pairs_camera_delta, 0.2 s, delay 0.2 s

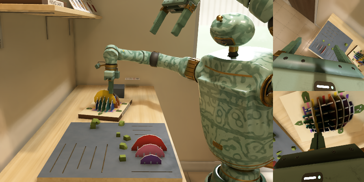R -141 1 1394, -3 96 27, 18 -26 95, 2. L 81 -176 731, -49 87 -1, -43 -24 87, 110. Base. Camera 490, 2 -97 -26

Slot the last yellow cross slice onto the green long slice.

R: position x=+0 y=+27 z=+9 rotation rx=+0.0 ry=+0.0 rz=+0.1 grip=-2 | L: position x=+0 y=+0 z=+0 | base forward=+0 left=+0 turn_left=+0.0
